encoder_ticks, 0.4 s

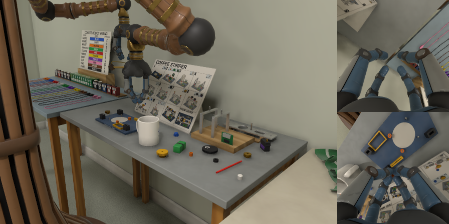R joints 45 52 -112 121 47 -93 80, 442 -49 124, 0 0 -100, 100 4 0, 7, tips 0 -13 178, 13 0 178, 0 14 178, -14 0 178. L joints 60 65 -89 108 66 -98 42, 637 307 267, 0 0 -100, -100 6 0, 42, tips 0 31 179, 31 0 179, 0 -31 179, -31 0 179. Torso joints 521. Base. Camera -281 -1000 452, 66 68 -31, 72 -69 1
2555,2644,774,3419,2587,989,2961,7,0,-13,178,13,0,178,0,14,178,-14,0,178,2734,2789,1033,3273,2802,934,2530,42,0,31,179,31,0,179,0,-31,179,-31,0,179,521,0,0,2048

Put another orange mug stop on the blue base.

2366,2631,837,3336,2598,999,2903,0,0,-5,173,-1,0,171,0,1,170,-1,0,170,2734,2789,1033,3274,2802,934,2530,42,0,31,179,31,0,178,0,-31,178,-31,0,178,520,0,0,2048
